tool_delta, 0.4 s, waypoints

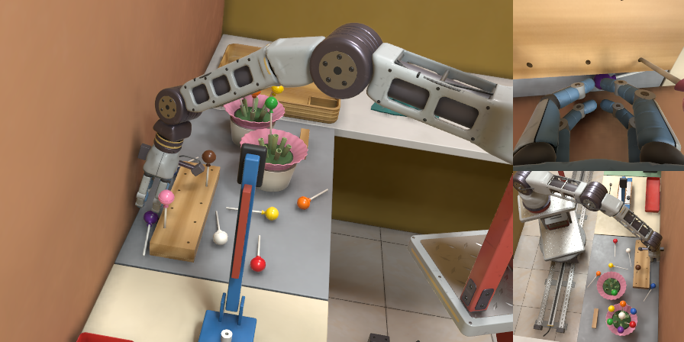R -143 846 1084, -21 97 -9, -10 -11 -99, 7, tips 18 -13 144, 18 10 143, -18 10 144, -18 -11 143. Base. Camera 896, 6 56 83, 99 -11 0

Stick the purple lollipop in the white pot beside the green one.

R500500500500500500508t500498502i500506504m500506503r500495503 B500500500
